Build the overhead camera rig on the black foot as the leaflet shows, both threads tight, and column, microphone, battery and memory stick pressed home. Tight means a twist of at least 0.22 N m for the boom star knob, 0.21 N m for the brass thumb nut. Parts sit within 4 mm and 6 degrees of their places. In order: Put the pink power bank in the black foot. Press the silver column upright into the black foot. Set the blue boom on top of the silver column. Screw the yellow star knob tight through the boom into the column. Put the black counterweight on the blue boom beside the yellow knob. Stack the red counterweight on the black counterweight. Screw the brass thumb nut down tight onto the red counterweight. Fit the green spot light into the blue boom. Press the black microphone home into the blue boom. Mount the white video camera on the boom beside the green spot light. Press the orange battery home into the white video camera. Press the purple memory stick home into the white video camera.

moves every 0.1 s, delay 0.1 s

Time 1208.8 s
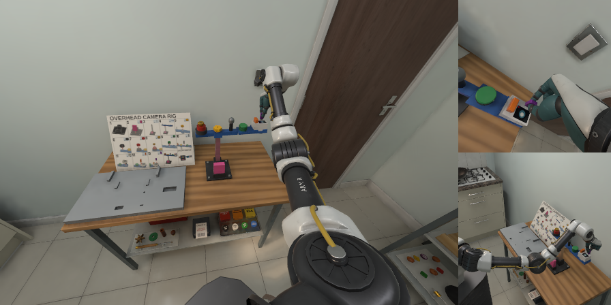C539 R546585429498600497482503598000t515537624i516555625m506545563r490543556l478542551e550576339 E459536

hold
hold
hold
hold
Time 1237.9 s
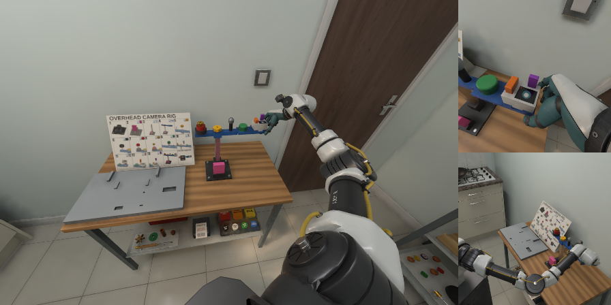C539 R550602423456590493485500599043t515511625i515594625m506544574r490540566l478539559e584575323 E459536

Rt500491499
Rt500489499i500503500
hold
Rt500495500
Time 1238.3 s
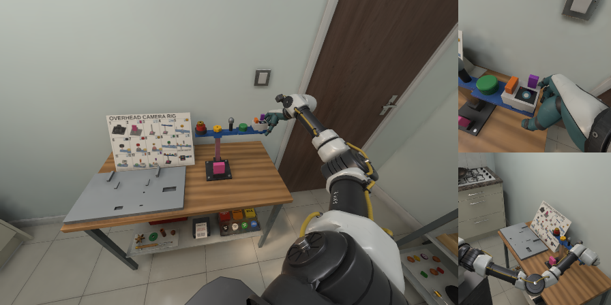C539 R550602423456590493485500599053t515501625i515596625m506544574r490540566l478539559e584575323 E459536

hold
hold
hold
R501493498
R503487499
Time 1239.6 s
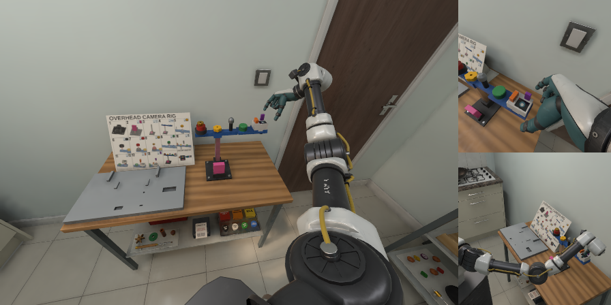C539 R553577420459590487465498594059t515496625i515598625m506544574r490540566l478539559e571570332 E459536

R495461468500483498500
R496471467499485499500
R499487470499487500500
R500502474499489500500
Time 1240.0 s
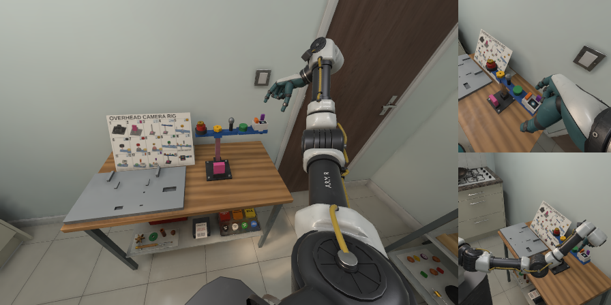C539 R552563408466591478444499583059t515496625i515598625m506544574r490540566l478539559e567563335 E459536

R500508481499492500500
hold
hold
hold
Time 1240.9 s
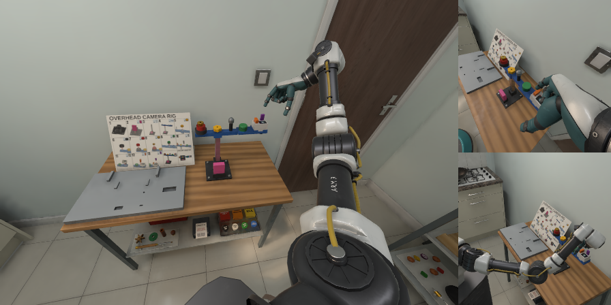C539 R552565403468591473436500577059t515496625i515598625m506544574r490540566l478539559e574565331 E459536

hold
hold
hold
hold
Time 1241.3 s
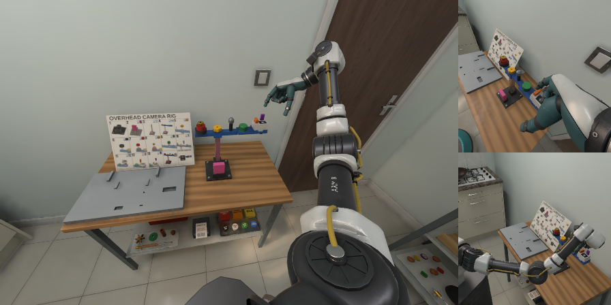C539 R552565403468591474436500577059t515496625i515598625m506544574r490540566l478539559e574565331 E459536

hold
hold
hold
hold
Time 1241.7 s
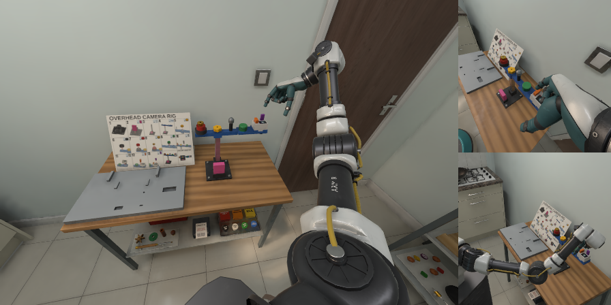C539 R552566403468591473436500577059t515496625i515598625m506544574r490540566l478539559e574565331 E459536

done
